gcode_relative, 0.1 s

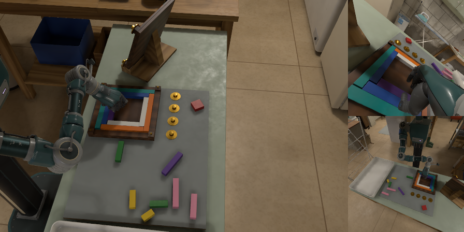R 393 239 57, 0 3 -100, 100 -1 0, 17, tips 17 24 107, 17 70 108, 6 43 74, -10 41 66, -21 39 60. Base. Camera 736 -572 1144, -7 59 -81, 99 11 -1

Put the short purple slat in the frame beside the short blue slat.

G91 G1 X17.7 Y-14.5 Z2.4 A-0.1 B0.0 C-1.9 S16.9
